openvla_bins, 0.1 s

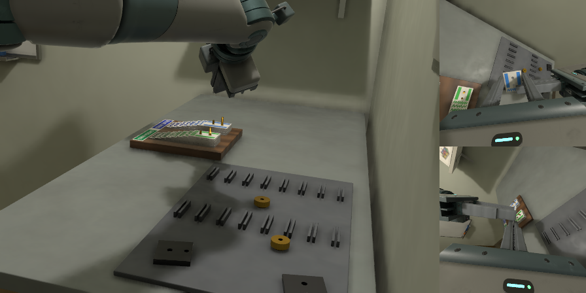R -1 -115 883, -12 23 97, 36 92 -17, 2. L 24 -130 908, 36 92 -17, 13 -23 -96, 49. Base. Camera 338, 6 -95 -30

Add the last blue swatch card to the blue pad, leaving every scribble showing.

128 128 128 128 128 128 0 128 128 128 128 128 128 77 128 128 128
